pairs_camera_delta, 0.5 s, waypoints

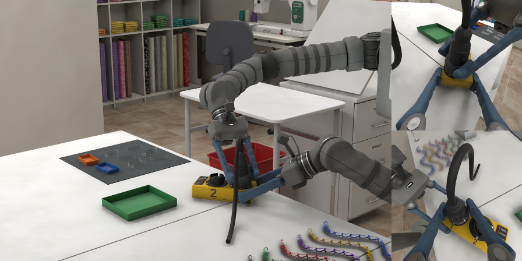R 121 115 1666, 25 85 -47, -94 10 -31, 51. L 138 158 1688, -82 41 39, 30 -28 91, 74. Camera 661, -1 -96 -29

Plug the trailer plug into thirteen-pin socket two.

R: position x=+0 y=+2 z=+0 rotation rx=+0.5 ry=+1.4 rz=+0.3 grip=+12 | L: position x=+1 y=+0 z=-1 rotation rx=+0.1 ry=-0.1 rz=+0.2 grip=-9
